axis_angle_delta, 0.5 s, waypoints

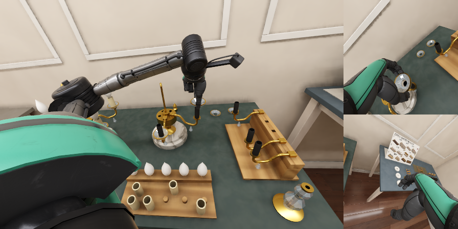R 539 -334 466, 1 1 -100, 98 20 1, 65, tips 15 7 124, 24 87 126, 6 87 125, -10 40 66, -22 39 60. L 470 351 237, -2 2 -100, -77 -64 0, 50, tips 15 -15 124, 24 -80 125, 6 -80 125, -10 -43 56, -22 -42 51. Base. Head 49 32. Camera 128 67 520, 47 64 -61, 74 -66 -12

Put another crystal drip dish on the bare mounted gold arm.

right position: 0.0 0.0 0.0; rotation: -0.31 -0.65 -0.69 0.3; thumb: 0.0 0.0 0.0; index: 0.0 0.0 0.0; middle: 0.0 0.1 0.0; ring: 0.0 0.0 0.0; little: 0.0 0.0 0.0
left position: 0.0 0.4 -1.2; rotation: -0.37 -0.15 0.92 0.6; gripper: 3.6; thumb: 0.0 -1.2 -0.1; index: -0.1 0.5 0.0; middle: 0.0 0.6 -0.1; ring: 0.0 0.0 0.0; little: 0.1 0.1 0.1
base: 0.0 0.0 0.0
